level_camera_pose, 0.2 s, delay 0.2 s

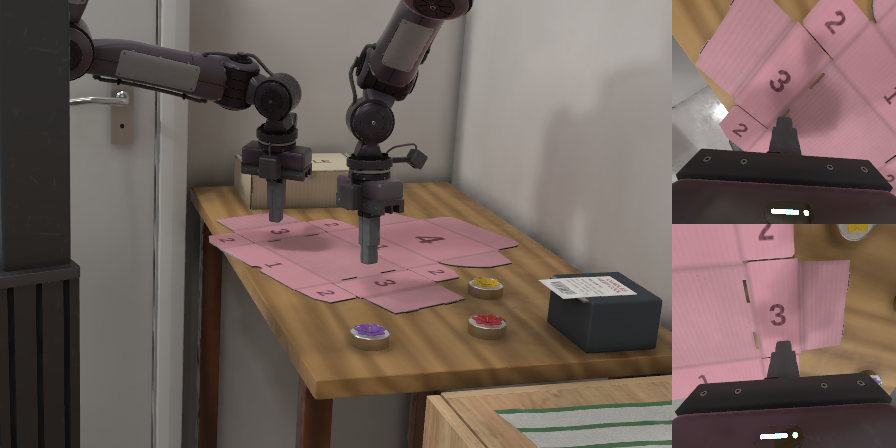R 81 527 1635, 6 99 -8, 58 -10 -81, 0. L -73 530 1847, 3 100 9, 96 0 -29, 0. Base. Camera 581, 2 28 96, 100 -6 0
R520632659506599492558490419000 L482633712503600509596500471000 B500500500

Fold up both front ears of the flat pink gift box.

L481633714498600507593499536000
